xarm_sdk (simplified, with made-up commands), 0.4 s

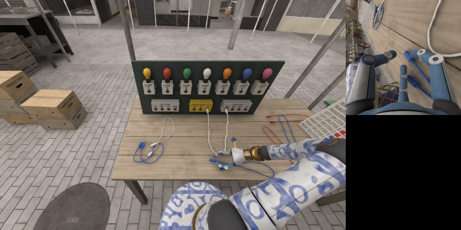R 380 -107 42, 15 82 -55, -11 -54 -84, 36, tips 0 -26 147, 23 13 147, -23 13 146. Base. Head 0 46. Camera 21 151 775, 70 0 -72, 0 -100 0
arm.set_servo_cartesian([380.1, -107.0, 42.2, -123.1, 0.4, -10.5])
arm.set_gripper_position(217)
arm.move_thumb(0.0, -26.2, 146.5)
arm.move_index(22.6, 13.1, 146.8)
arm.move_middle(-22.6, 13.3, 146.4)
base.move(0.0, 0.0, 0.0)
head.move(0.1, 45.8)

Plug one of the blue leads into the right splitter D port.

arm.set_servo_cartesian([355.2, -102.1, 30.9, -123.1, 0.4, -11.3])
arm.set_gripper_position(218)
arm.move_index(23.2, 13.5, 146.9)
arm.move_middle(-22.5, 13.3, 146.4)
base.move(0.2, -0.1, 0.0)
